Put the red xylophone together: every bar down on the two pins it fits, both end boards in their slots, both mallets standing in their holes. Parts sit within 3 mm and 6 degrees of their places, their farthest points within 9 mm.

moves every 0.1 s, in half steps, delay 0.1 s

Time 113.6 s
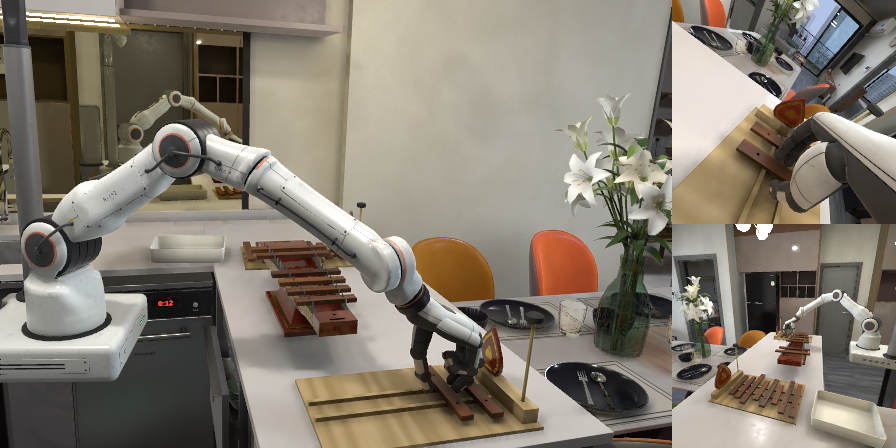C514 R556636494503600502596497528034t521539677i534594678m509594678r486557594l469556584e433529502

R512508505
R502512502
R496508500
hold
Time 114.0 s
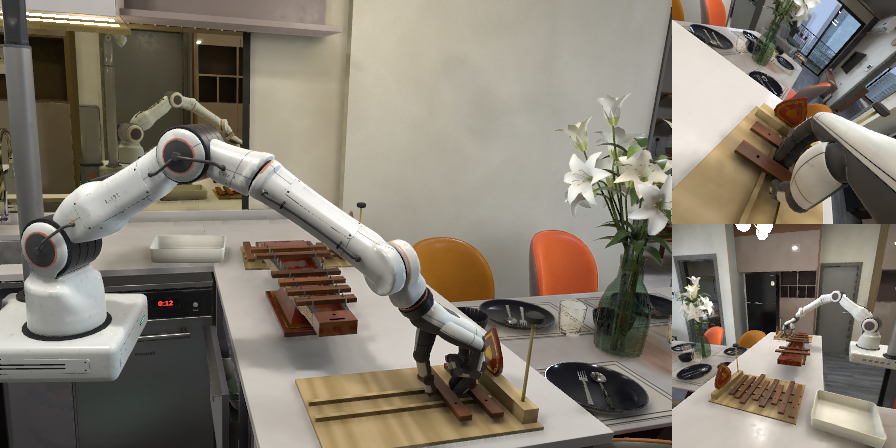C514 R558638495502600502596498528034t521539677i534594678m509594678r486557594l469556584e435531502

hold
hold
Rt500505500i500495500m500494500
Ri500489500m500489500
Rt500505500i500493500m500495500
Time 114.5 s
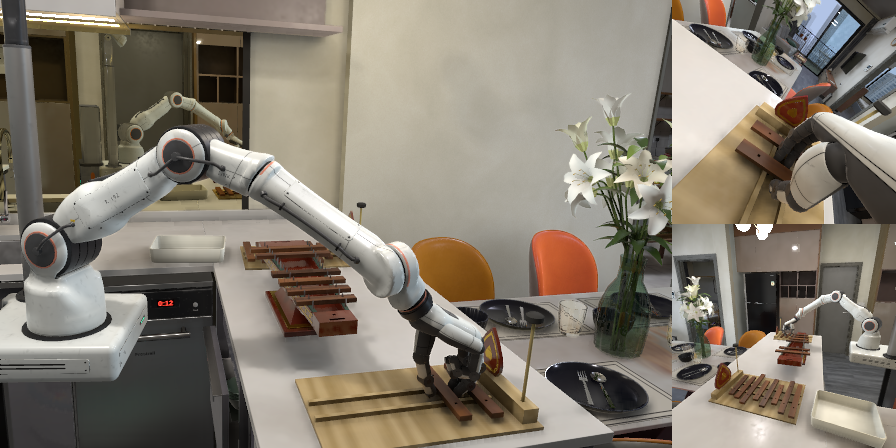C514 R558639495502600502596498528029t521541677i534592678m509591678r486557594l469556584e435531502

Rt500505500i500494500m500495500
Rt501507498i499499499m499498499r500500499l501500500
Rt502517495i498493498m499492497r500500496l501500497
Rt503526491i498489496m499488494l501501496
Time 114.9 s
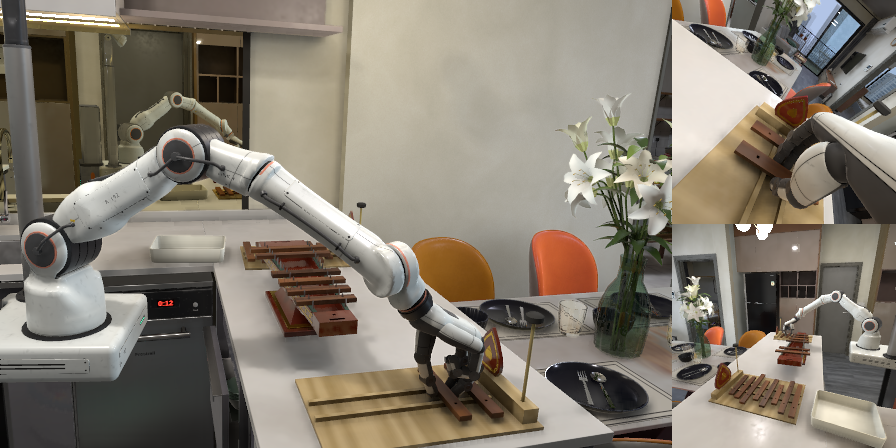C514 R558639495502600502596498528021t521544677i534587678m509587678r486557594l470556584e435531502

Rt502524492i498488496r500500496
R498486502t502525492i498486495m499487494r500500496l501501496
R496466504r500500496
R489440513498506498500r500500496l500501497
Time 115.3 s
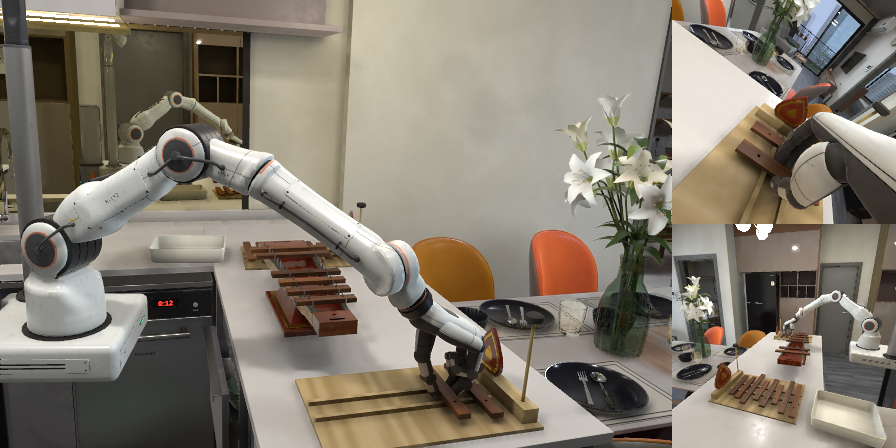C514 R558637495502600502596498528019t521546676i534586678m509586678r486557588l470557579e435531502

R477418528498512500500r500501496l500501497
R465412547500518502500
R453424564500526502500i498487496m500488495r499501496l500501497
R449442569500528502500
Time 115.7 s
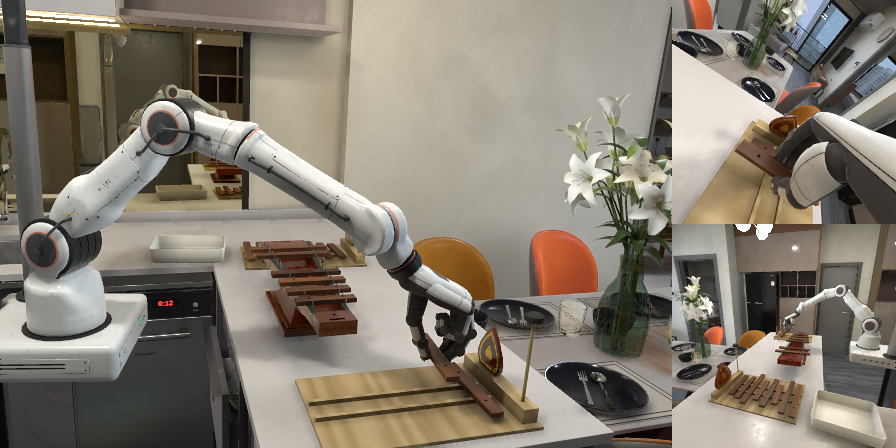C514 R553621502503600501598497517019t521545676i534586678m508586678r486558584l470558575e426520507

R449456569498528502500t502524492r499501497l500501497
R451468563498526502500
R453476562500526502500i498488496r500502498
R453480562500526502500
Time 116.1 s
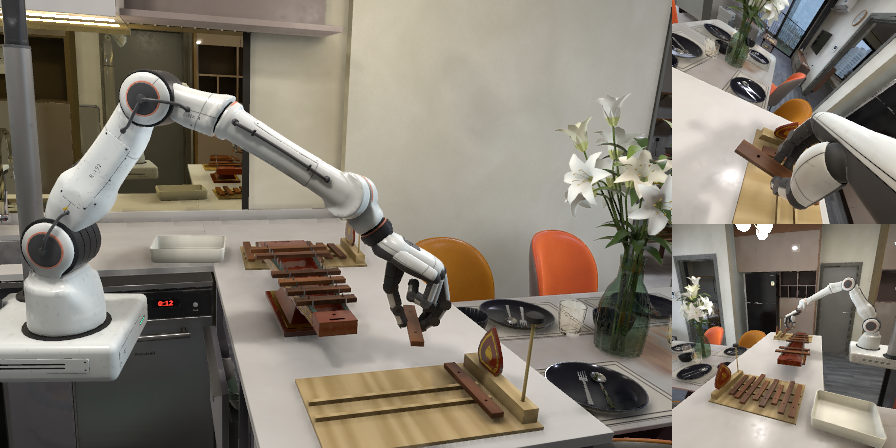C514 R543612516503600500600497496019t521545676i534586678m509586678r486559580l469559572e414508516

R453482562498526504500
R451482567498526504500
R448482571500528502500
R444482577500532502500
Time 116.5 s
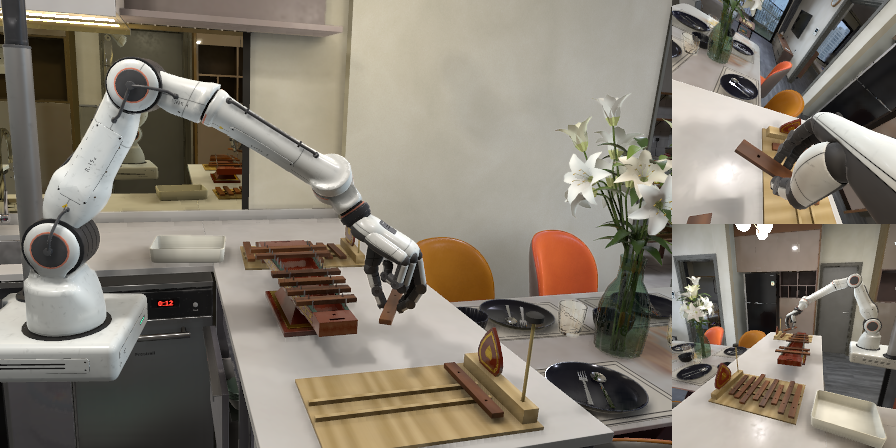C514 R533608530502600500597498477019t521545676i534586678m509586678r486560580l469559572e404503523

R439480580498534502500t502523492r499501499
R437478586498536502500
R435476588500538502500
R433478588500536504500
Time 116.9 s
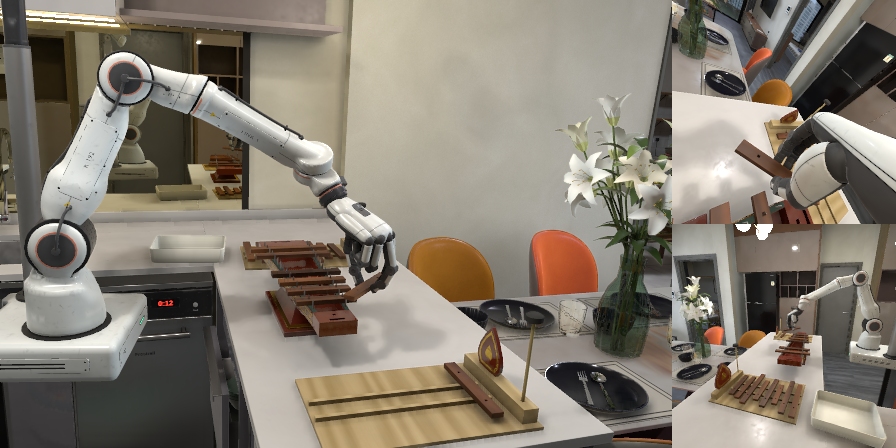C514 R520604548503600499588497452019t521545676i534586678m509586678r485560579l469559572e397500529

R435478588500536504500
R435478588500538504500t502524492i498487496r500501500
R435480588498536504500
R433480588500536502500
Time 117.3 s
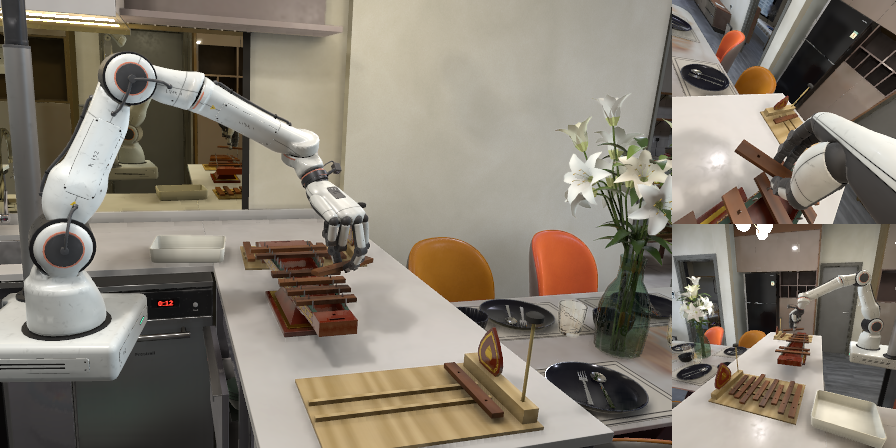C514 R507599566502600498571497430019t521545676i534586678m509586678r485561579l469559572e394500537

R433480588500538502500
R435482586500538504500
R435494588500536504500
R437514582500534504500
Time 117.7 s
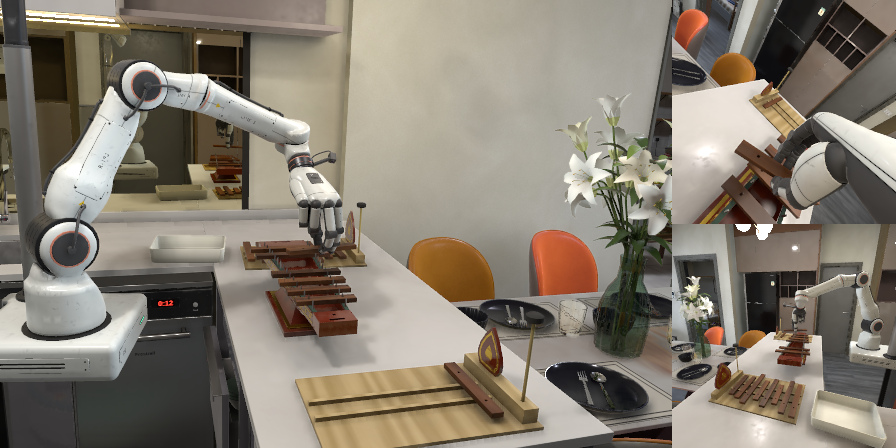C514 R495595583502600496552496415019t521545676i534586678m509586678r486561579l469559572e396503546

R444542573500530502500
R461556550500522502500
R477554526502512502500
R491536507
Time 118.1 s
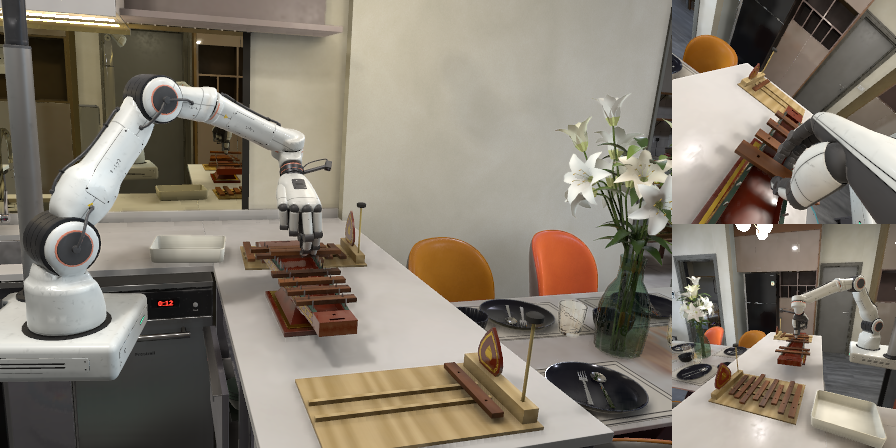C514 R484602598502600495532494405019t521545676i534586678m509586678r486561579l469559572e400510558

R496516500
hold
hold
hold
hold
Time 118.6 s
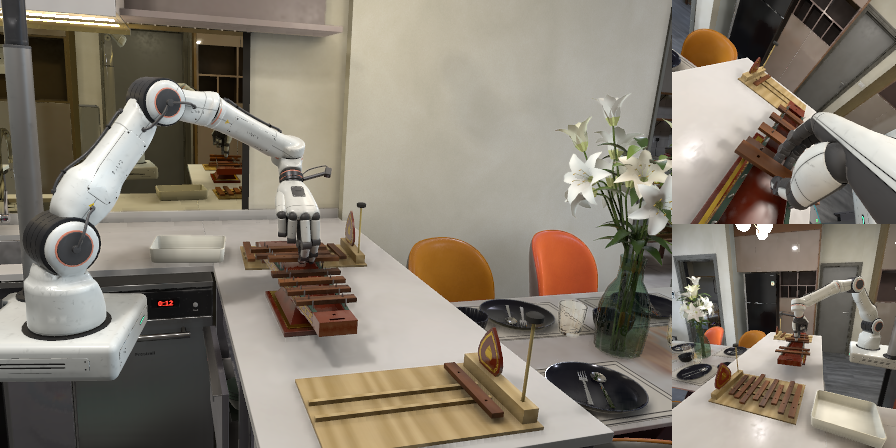C514 R483607600501600496530496405019t521545676i534586678m509586678r486561579l469559572e401511560

hold
R499496494
hold
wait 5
R496502496504500498500
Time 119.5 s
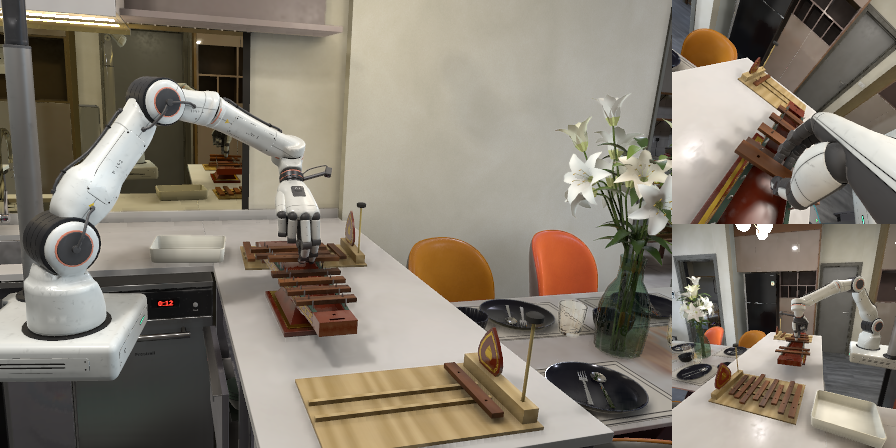C514 R483607599501600496530496405019t521545676i534586678m509586678r486561579l469559572e401511559

R497506494506500497500
R497510494
R498510498
R498512498
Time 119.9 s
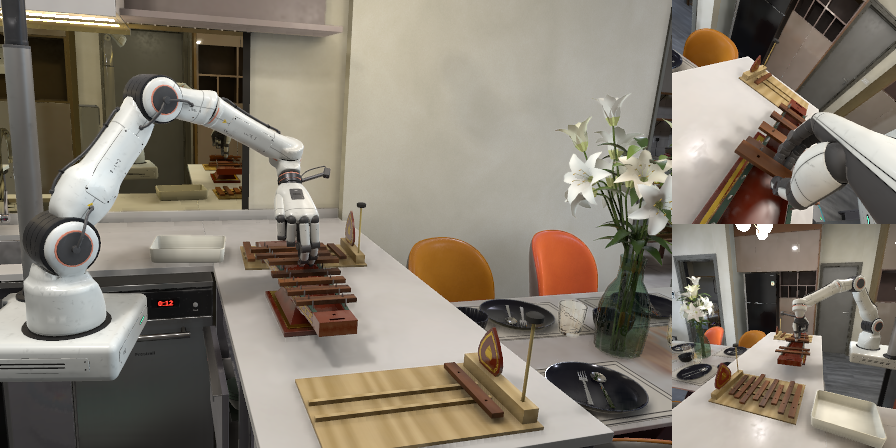C514 R483609599502600499530498405019t521545676i534586678m509586678r486561579l469559572e400510558

R498508498
R498504498
hold
hold
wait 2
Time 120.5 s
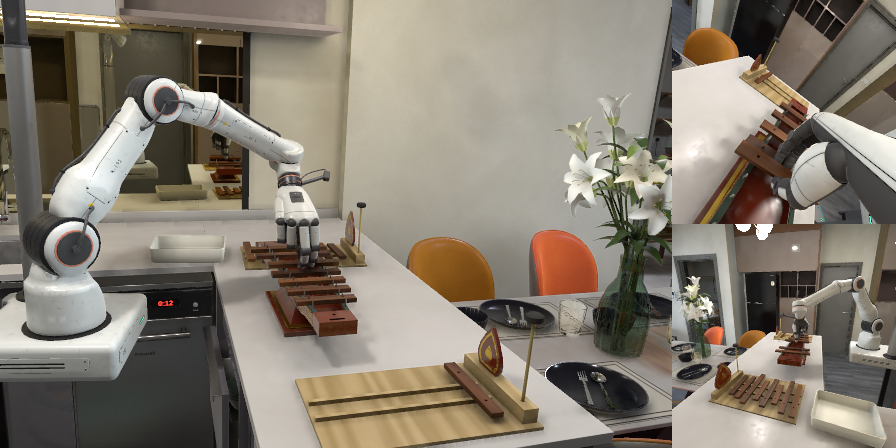C514 R483611599502600498530498405019t521545676i534586678m509586678r486561579l469559572e400510559

R498498498
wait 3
Rt501514496i499493497m499493497
Rt500502500i500499500m500499500
Rt500499500i500501500m500501500l500500501
Rt500499500i500502500m500502500l500500501
Rt500499500i500503500m500502500l501500500
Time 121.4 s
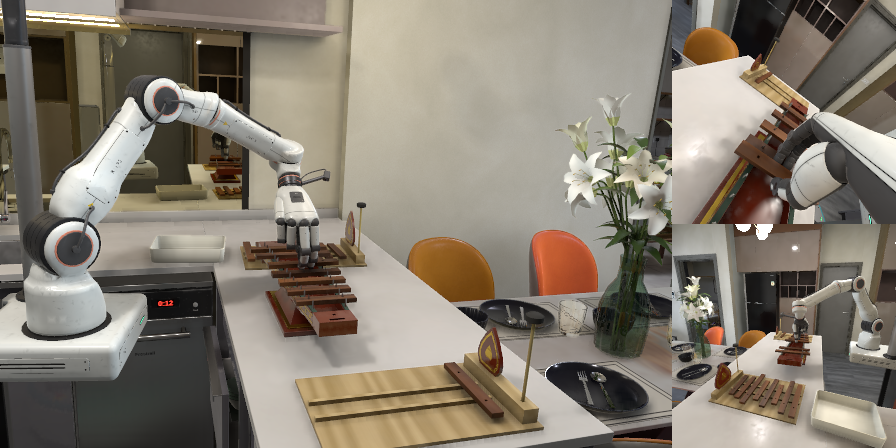C514 R483611599502600498530498405022t521543677i534586678m509587678r486561579l469559572e400510559

Rt500499500i500503500m500503500l500500499
Rt500495499i500507500m500507500r500498503l501498503
Rt500496500i500507500m500508500r501496505l500499505
Ri500504500m500507500r501497510l501497508
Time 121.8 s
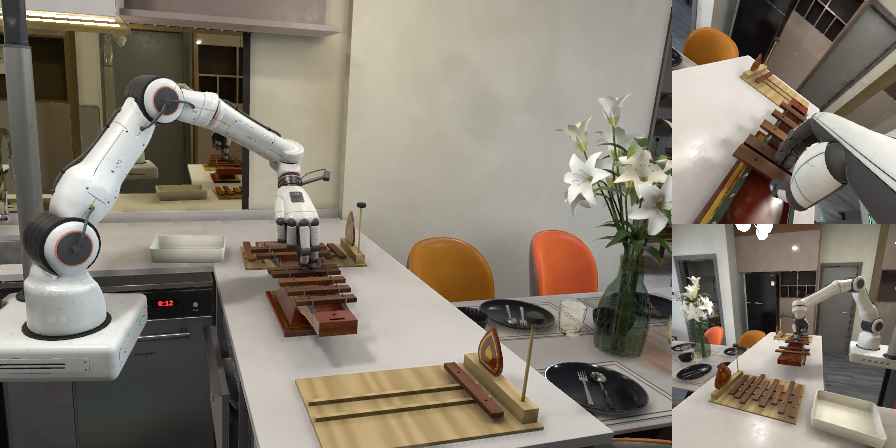C514 R483611599502600498530498405028t521541676i534591678m509590678r486561580l468559573e400510559

Rm500504500l501498506
R500490496i500499500r499500506l500500504
R503474492500498500500m500499500r499500503l501500502
R512456481500494498500m500497500r499500503l501500502
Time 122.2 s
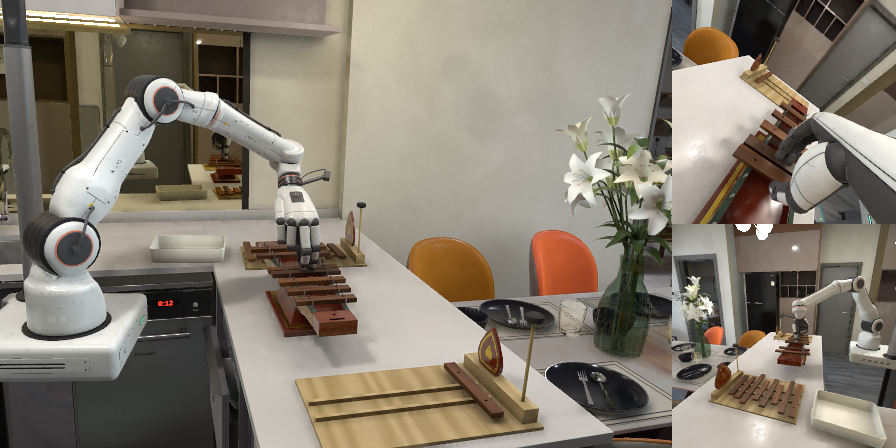C514 R483611599502600498530498405036t521538677i534595678m509597678r487557589l469556580e400510559

R531450457500484498500r500500503l501499503
R551458435500474496500
R564476422500466496500
R567496418500464496500
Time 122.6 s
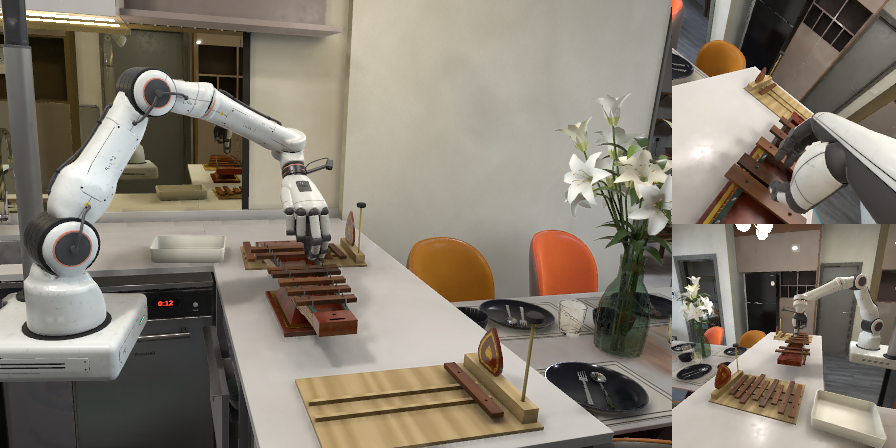C514 R490601591504600499541498409035t521538677i534594678m509594678r486557594l470556584e397506551

R567506416499466494500
R569510417499466492500
R567510418499464492500
R567510416499464492500
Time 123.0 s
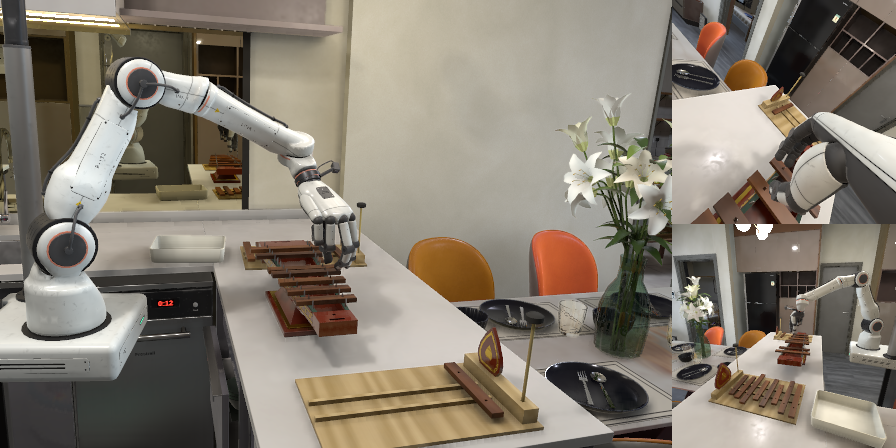C514 R505602573506600500564497423035t521538677i534594678m509594678r486557594l470556584e396502541

R569510415499464490500
R569510417499466490500
R567510418499466492500
R569510417497466492500
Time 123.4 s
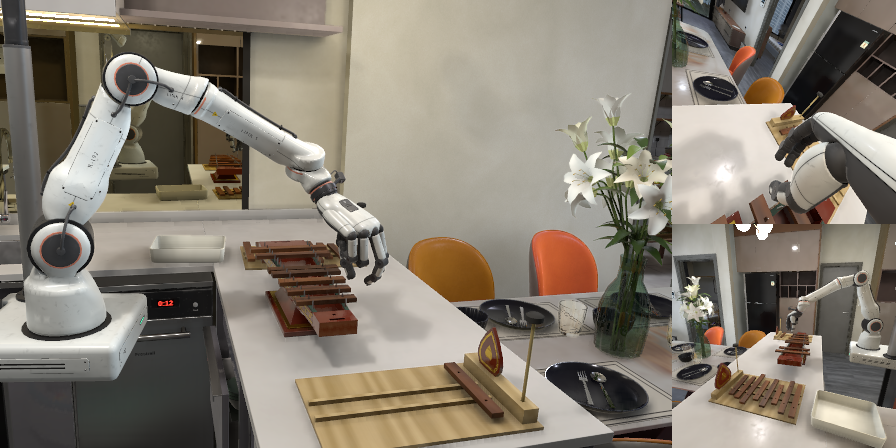C514 R520605556510600502582493443035t521538677i534594678m509594678r486557594l470556584e397500533

R569510417497466490500
R564510420497468490500
R556508429499470492500
R551508439499474494500
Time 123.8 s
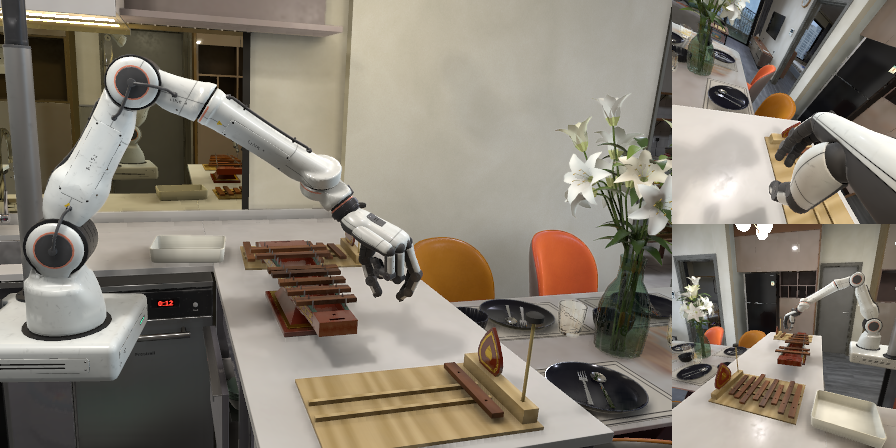C514 R535608539513599503593489466035t521538677i534594678m509594678r486557594l470556584e402502527

R544506446499478494500
R537504456499482494500
R530502463499486494500
R528502467499488494500
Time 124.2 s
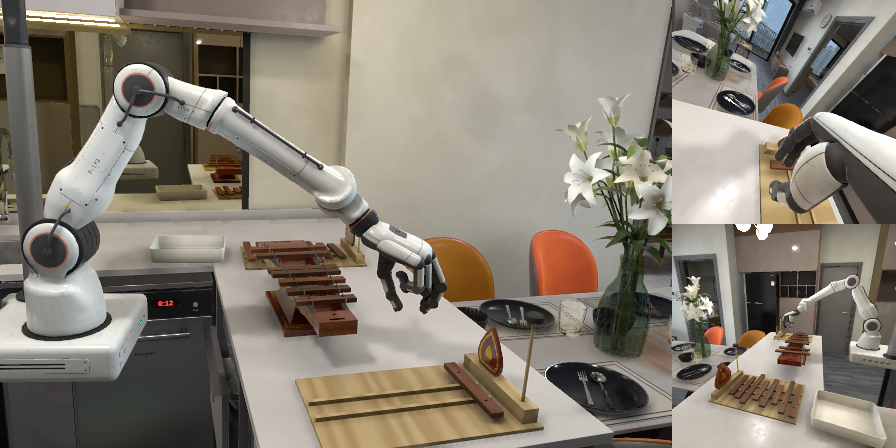C514 R545609527515599504598486483035t521538677i534594678m509594678r486557594l470556584e409505521

R528504467498488496500
R528504465498486496500
R528504467498486496500
R526504466498486496500
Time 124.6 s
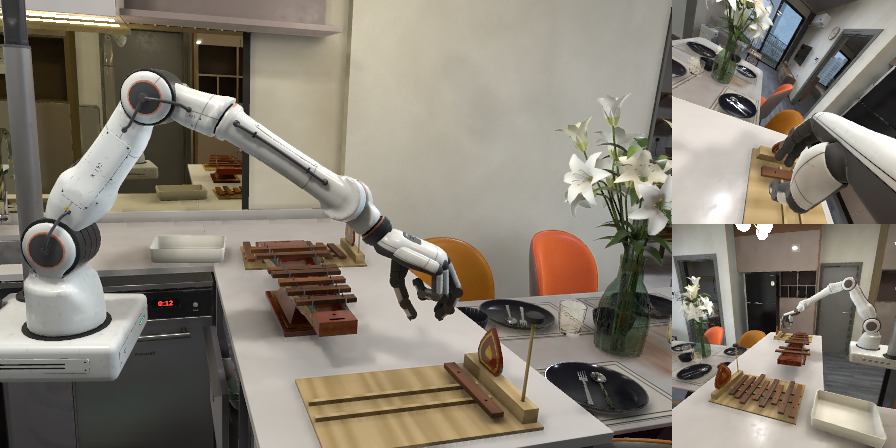C514 R551610520517598504598483494035t521538677i534594678m509594678r486557594l470556584e414508518

R526504466498486496500
R528504467498484496500
R534512459499482494500
R544522448499478494500
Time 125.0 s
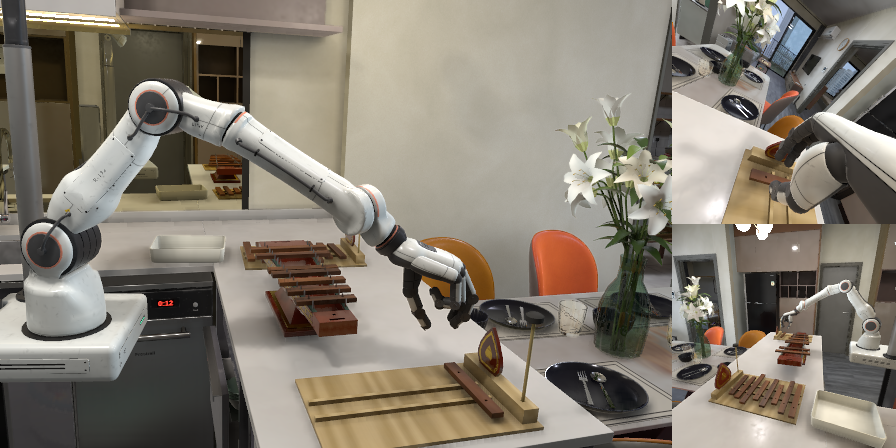C514 R558612513519598505598481505035t521538677i534594678m509594678r486557594l470556584e419513513

R548534441497476494500
R548552445497476494500
R537568456499480494500
R521564474499490494500
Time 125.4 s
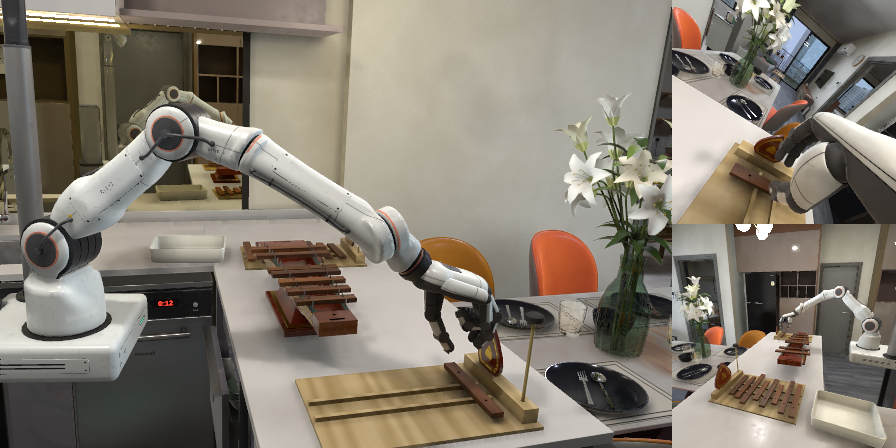C514 R568620501521598506595479522035t521538677i534594678m509594678r486557594l470556584e430524505

R507544491498496496500
hold
R498504500
hold
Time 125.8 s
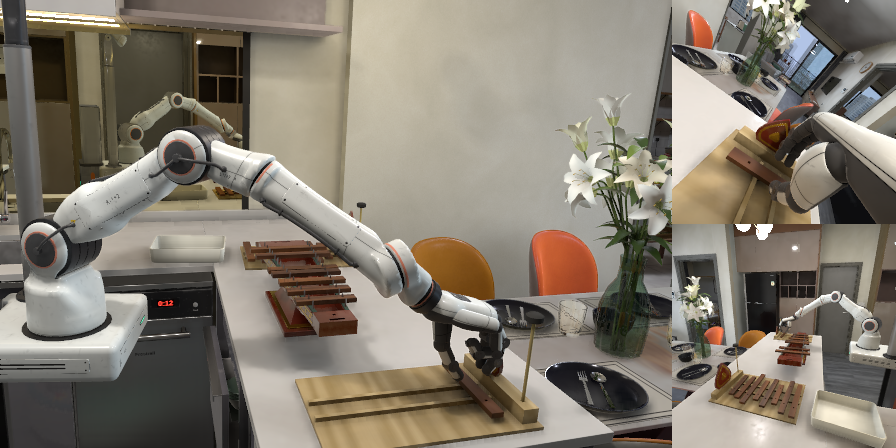C514 R571630498522597506593477527035t521538677i534594678m509594678r486557594l470556584e435532502

hold
hold
hold
R498498504
hold
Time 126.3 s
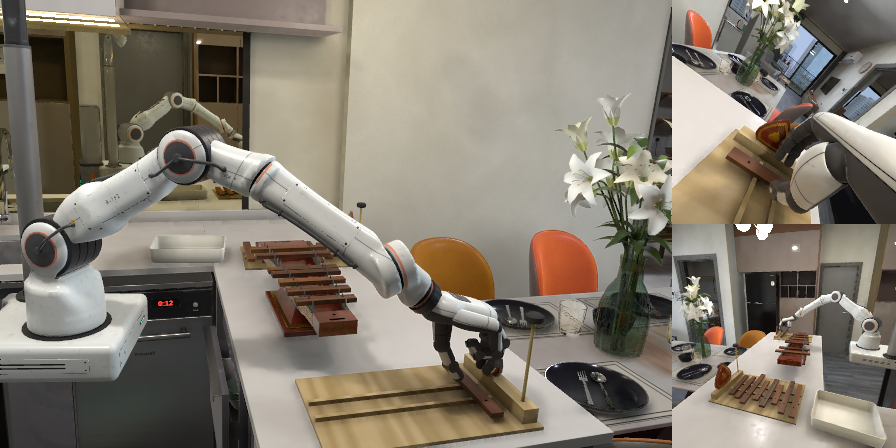C514 R571630498523597506593477527035t521538677i534594678m509594678r486557594l470556584e435532502

R498498504
hold
hold
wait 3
R496524500502500500500
